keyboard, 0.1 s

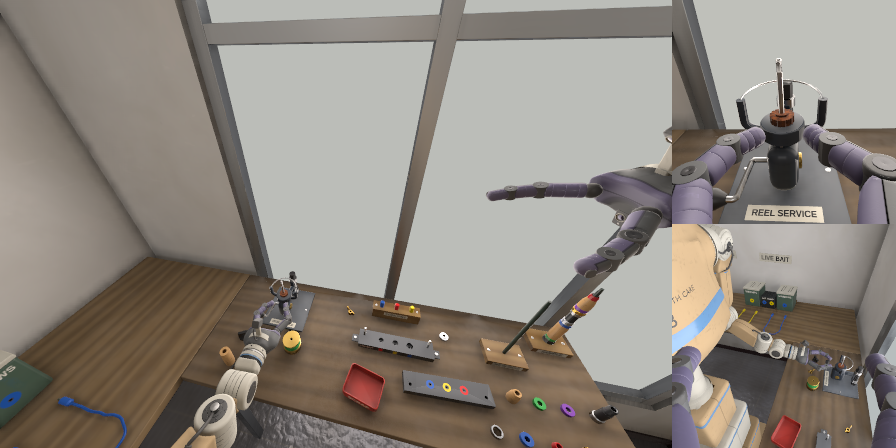R 246 159 227, -95 31 -3, -3 1 100, 126, tips 0 -74 146, 0 74 147. L -182 613 420, 15 14 98, 99 0 -15, 29, tips 0 23 146, 0 -23 146. Base. Camera 740, 0 58 81, 100 0 0

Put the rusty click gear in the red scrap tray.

L> w9 i1
